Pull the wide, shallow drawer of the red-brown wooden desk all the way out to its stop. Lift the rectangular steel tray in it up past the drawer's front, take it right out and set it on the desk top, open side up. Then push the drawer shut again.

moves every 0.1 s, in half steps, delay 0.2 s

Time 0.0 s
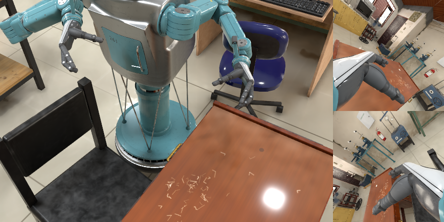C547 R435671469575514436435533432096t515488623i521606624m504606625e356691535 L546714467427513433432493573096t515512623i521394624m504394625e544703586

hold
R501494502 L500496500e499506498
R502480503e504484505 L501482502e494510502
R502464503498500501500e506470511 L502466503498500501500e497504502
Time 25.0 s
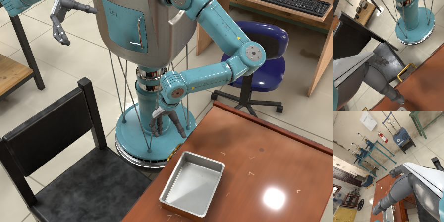C547 R435646469575514436435533432096t515488623i521606624m504606625e360667544 L495745453527590465575458449096t515512623i521394624m504394625e562695485

hold
hold
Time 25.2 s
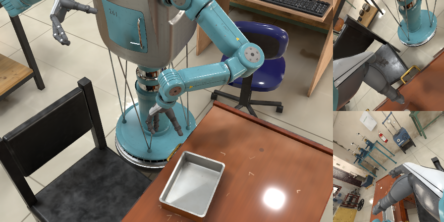C547 R435646469575514436435533432096t515488623i521606624m504606625e360667544 L494744453526590466576459449096t515512623i521395624m504394625e561695485

hold
hold
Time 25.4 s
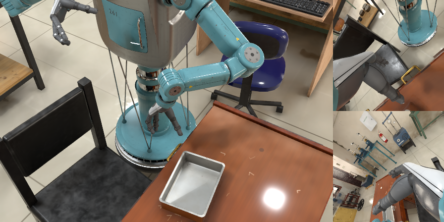C547 R435646469575514436435533432096t515488623i521606624m504606625e360667544 L494744453526590466576459449096t515512623i521395624m504394625e561695485

hold
hold
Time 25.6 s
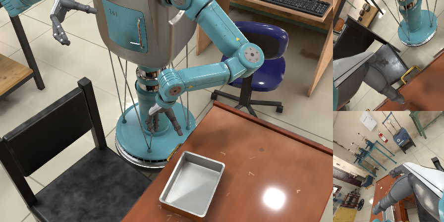C547 R435646469575514436435533432096t515488623i521606624m504606625e360668544 L494744453526590466576459449096t515512623i521395624m504394625e561695485

hold
hold
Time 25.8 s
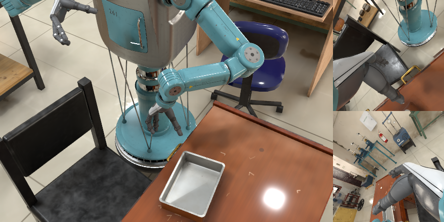C547 R435646469575514436435533432096t515488623i521606624m504606625e360667544 L494744453526590466576459449096t515512623i521395624m504394625e561695485

hold
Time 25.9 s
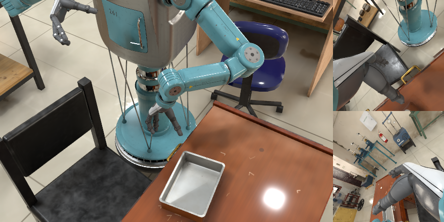C547 R435646469575514436435533432096t515488623i521606624m504606625e360667544 L494744453526590466576459449096t515512623i521395624m504394625e561695485

hold
hold
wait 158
done
